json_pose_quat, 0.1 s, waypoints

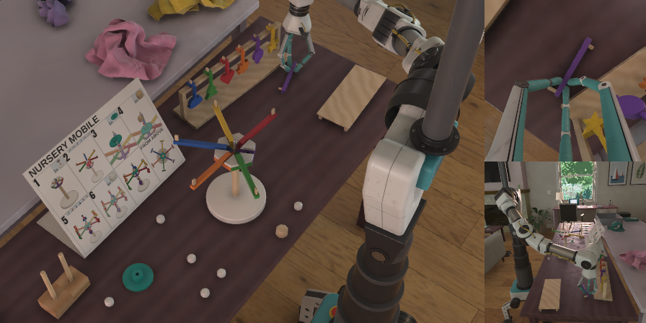R 535 -571 13, -2 17 -99, 98 19 1, 10, tips 0 -13 199, 8 7 198, -8 7 198. Base. Camera -130 863 1574, 31 -52 -79, -86 -50 -1
{"arm": {"position": [0.535, -0.571, 0.013], "rotation": [0.064, -0.635, -0.768, -0.058], "gripper": 0.010, "thumb": [0.000, -0.013, 0.199], "index": [0.008, 0.007, 0.198], "middle": [-0.008, 0.007, 0.198]}, "base": [0.000, 0.000, 0.000]}

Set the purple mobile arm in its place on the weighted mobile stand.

{"arm": {"position": [0.536, -0.571, 0.013], "gripper": 0.048, "thumb": [0.000, 0.024, 0.180], "index": [-0.028, -0.019, 0.175], "middle": [0.028, -0.019, 0.175]}}
